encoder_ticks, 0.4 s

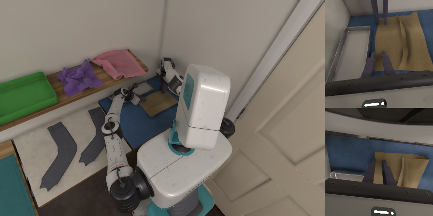R joints 95 -5 125 42 -121 -72 58, 615 -366 13, 0 0 -100, -100 -1 0, 21. L joints 74 -13 -85 25 -65 49 -60, 612 -197 18, 13 -71 -69, -98 -18 0, 21. Torso joints 293. Base. Camera -114 309 1020, 45 -44 -77, -58 -80 12
3133,1995,3472,2530,676,1232,2714,21,2888,1902,1083,2329,1308,2602,1365,21,293,0,0,2048

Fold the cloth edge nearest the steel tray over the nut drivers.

3135,1989,3473,2547,680,1241,2705,6,2887,1903,1078,2335,1304,2601,1374,5,293,0,0,2048
